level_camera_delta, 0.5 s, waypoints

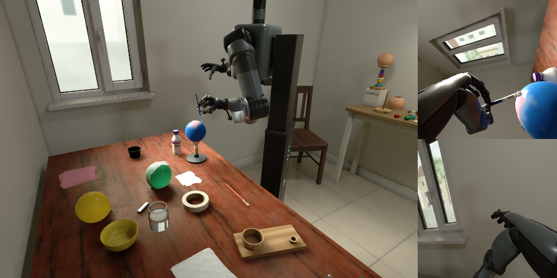R -30 246 1771, -82 56 -9, -33 -34 88, 96, tips 17 -36 107, 32 130 106, 6 131 107, -20 131 104. L -58 357 1218, -80 26 -55, 60 46 -66, 0, tips 17 -37 107, 24 -52 109, 6 -45 63, -14 -43 56. Base. Camera 648, 0 40 92, 100 1 0

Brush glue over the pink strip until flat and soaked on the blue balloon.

R500500500t500499498i500500500m500500500r500501500 L444488457538492458501t501497499i500504497m500500500r500500500 B500500500
